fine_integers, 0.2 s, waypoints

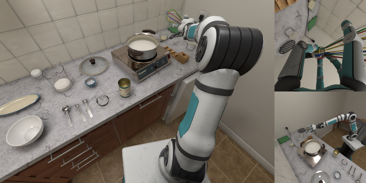R 792 -296 277, 89 -36 -27, 11 -40 91, 30, tips 0 -23 145, 89 -30 145, 13 19 145, -15 19 146, -89 -29 145. Base. Camera 17 172 642, 61 -11 -79, -18 -98 0
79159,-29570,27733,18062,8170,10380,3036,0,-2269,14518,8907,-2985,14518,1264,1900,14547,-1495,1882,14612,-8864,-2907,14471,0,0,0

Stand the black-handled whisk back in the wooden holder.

78767,-30545,26920,19092,6732,11145,1567,-200,53,13195,8877,-2886,14545,-372,911,13606,1209,-1007,11614,-8869,-2914,14464,0,-12,0
